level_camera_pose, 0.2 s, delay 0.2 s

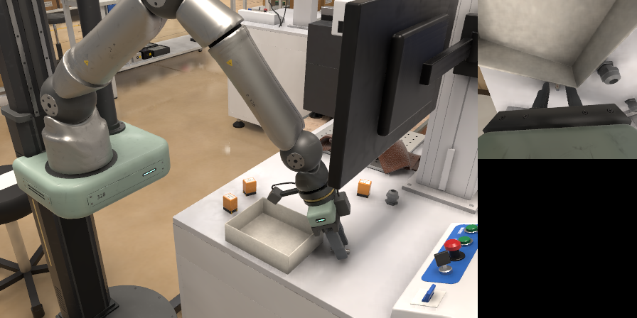R 198 572 687, 40 91 -10, 24 0 97, 32. Camera 588, -1 48 88, 100 1 0
R549643422540591490524500597032

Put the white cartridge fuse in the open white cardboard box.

R549643422540591490524500597000
